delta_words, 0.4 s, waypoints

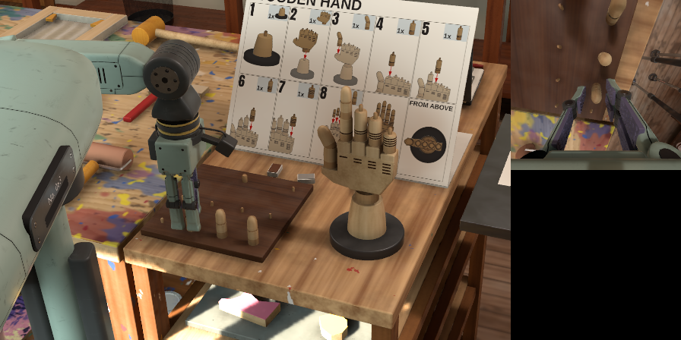R -148 754 1104, 0 100 0, -23 0 -97, 34. Base. Camera 799, -3 53 85, 100 6 0

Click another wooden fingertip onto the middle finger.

R down 3 near 1 tipaway 0 close 34 B500500500
